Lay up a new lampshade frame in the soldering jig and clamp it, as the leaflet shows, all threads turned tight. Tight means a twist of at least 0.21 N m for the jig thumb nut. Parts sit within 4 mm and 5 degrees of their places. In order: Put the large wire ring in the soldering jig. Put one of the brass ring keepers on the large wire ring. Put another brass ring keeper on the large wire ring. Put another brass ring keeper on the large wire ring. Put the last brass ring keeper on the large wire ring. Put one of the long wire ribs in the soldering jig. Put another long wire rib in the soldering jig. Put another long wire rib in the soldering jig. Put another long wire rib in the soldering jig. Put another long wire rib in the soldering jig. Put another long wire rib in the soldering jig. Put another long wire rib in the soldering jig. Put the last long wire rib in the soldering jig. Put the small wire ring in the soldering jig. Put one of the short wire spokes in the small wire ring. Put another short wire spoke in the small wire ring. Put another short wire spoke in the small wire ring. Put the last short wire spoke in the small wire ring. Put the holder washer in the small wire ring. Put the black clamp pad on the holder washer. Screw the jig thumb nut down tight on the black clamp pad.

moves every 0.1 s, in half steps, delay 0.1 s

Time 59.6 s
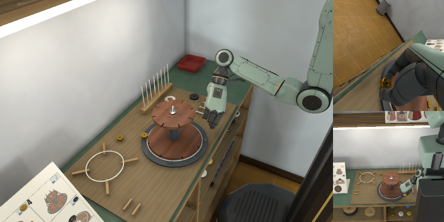C539 R539675437482598505480501402012t520534648i521577650m508554577r487550569e623631422

R465514451500498506500r500502498
R479526474t501511498
R494532493
R500522500
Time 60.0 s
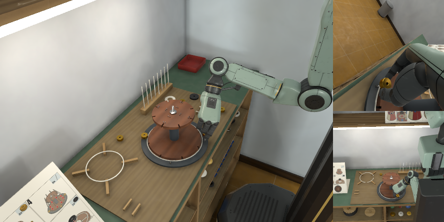C539 R533679428480598505482501402012t519534648i521576650m508554576r487552567e623631423

hold
hold
R500506500502500500500t501509498i501492498m500501499
R498510500
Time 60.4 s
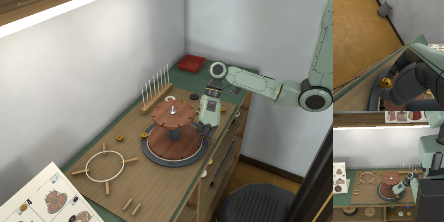C539 R533681428480598504482501402012t519534649i521576650m508554576r487552567e623631423

R498512500
R500514500t501508498
R502514500i501493498
R500514500
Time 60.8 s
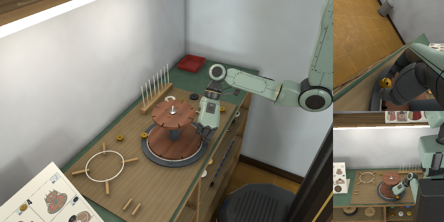C539 R533684428480598505482501402012t519534649i521577650m508555576r487552567e624631423

R500508500
Rt502509498i501491498
Rt502510498i502490498
hold
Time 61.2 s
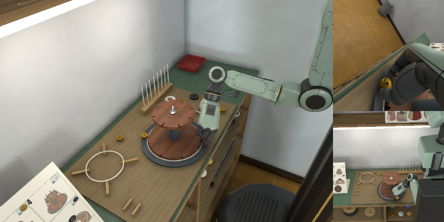C539 R533685428480598505482501402012t519534649i521577650m508555575r487552567e624631423

R500500500t501508498i501492498
Rt500503499i500497499
Rt500499500i499500500
Ri500501500
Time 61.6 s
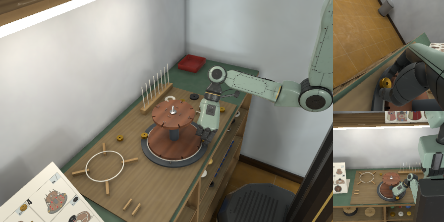C539 R533685428480598505482501402013t519534649i521577650m508555575r487552567e624631423

Rt500499500i500501500
Rt500499500i500501500
Rt500497500i499503500
Rt500494500i499508500m500499504r500498503
Rt500491500i499513499m500499507r500497507
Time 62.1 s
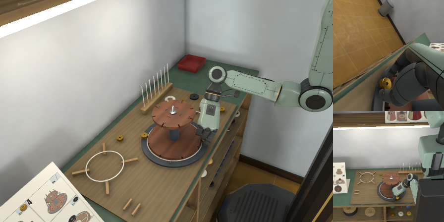C539 R533685428480598505482501402017t519531649i520580650m508555576r487552567e624631423

Rt500491500i499511500r500497509
Ri500506500m500500507r500498508
Rm499500506r500499506
Rm499499506
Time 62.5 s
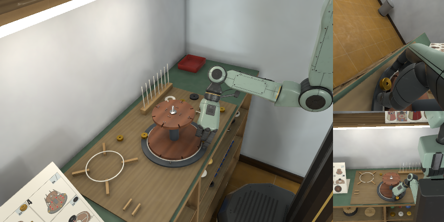C539 R533686428480598505482501402032t519522649i519592650m508553584r487548577e624631423

hold
Rm500500502
Rm500500501
R500496500
R500480500
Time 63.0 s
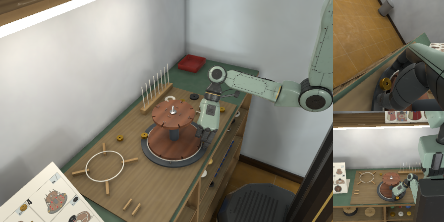C539 R533685428480598505482501402032t519521649i520592650m508553589r487548579e624631423

R505464503501502498500
R522456521502506493500
R539458540501512487500
R542470553499520486500
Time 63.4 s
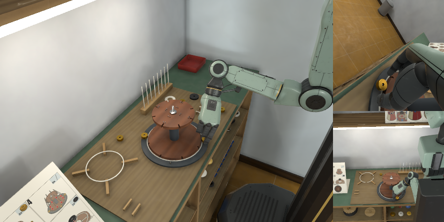C539 R536678431483598506479503402032t519521649i520592650m508552589r487548579e624631422

R537484559498528484500
R527496557496534484500
R517500553495534487500
R514504550493534489500
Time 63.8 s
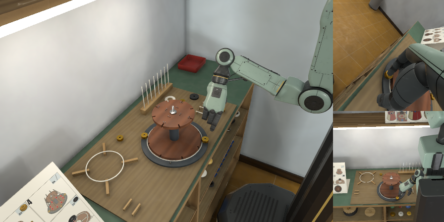C539 R544675443495600505459503409032t519521649i520592650m508552589r487548579e623631420

R512504547494536491500
R509504545494536491500
R509506545494534493500
R511508545493534496500
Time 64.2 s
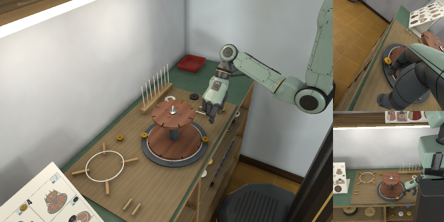C539 R547675453502600499436501423032t519521649i520592650m508552589r487548579e621631420

R511506545493534496500
R512506547492534494500
R514504546493534496500
R516504548493536496500
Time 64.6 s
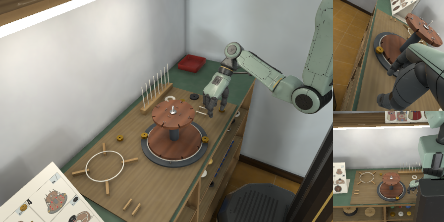C539 R549677463504600492418499442032t519521649i520592650m508552589r487548579e619631420

R520504547493536496500
R524502548493534496500
R529502549492532494500
R530506544494528493500
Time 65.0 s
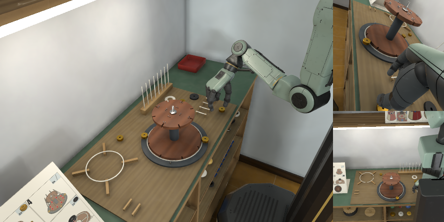C539 R554677473504599484406498466032t519521649i520592650m508552589r487548579e617631421

R526514537495522495500
R516524523497512497500
R506532507
R500522500
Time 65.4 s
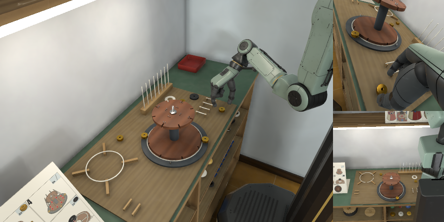C539 R559681480504598479402499480032t519521649i520592650m508552589r487548579e616631423

R500508498
hold
hold
R500510500t501502500i500498500
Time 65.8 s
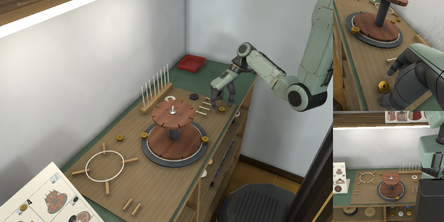C539 R559683479504598479402500479032t519521649i520592650m508552589r487548579e616631422

R500520498502500500500t501505500i500495500
R500524498t500509500i500492500
R500522500t500511500i501490500
R500512500t500510500i501489500
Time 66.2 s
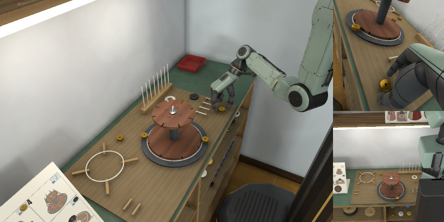C539 R559687479505598480402500479023t520527649i520587650m508552589r487548579e616631422

Rt500502499i500496499
Rt500506498i500493498m500500497r500501498
Rt501511497i501490497m500500496r500500496
Rt501509499i501491499
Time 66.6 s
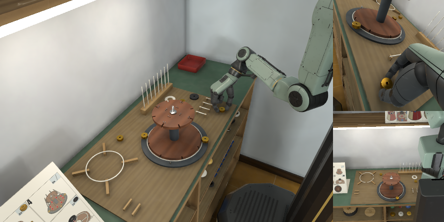C539 R559688479505598480402500479012t520534648i521578649m508553588r487549578e616631422

Rm500500496r500500496
Rt500508499m500500496r500500497
Rt500510498i501491498r500500497
R500498500i501490498m500500496r500501497
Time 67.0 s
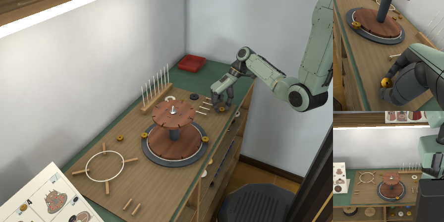C539 R559688479504598480402500479011t520535648i521577650m508553583r487548574e616631422

R500484500t501511497r500501497
R498466499m500500496r500501497
R480456493t501509498i501491497m500500497r500501497
R457456486500504500500t501507499i501492498m500501497
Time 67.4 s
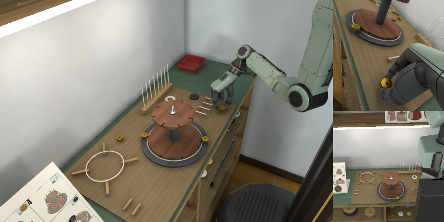C539 R558683479504598480402500479010t519535648i520578650m508553578r487550570e616631422

R433464480500510500500t501506499i501493498r500501498
R416474476500514500500r499501499
R407482474498518500500
R405488474498522500500i501494499r500501501
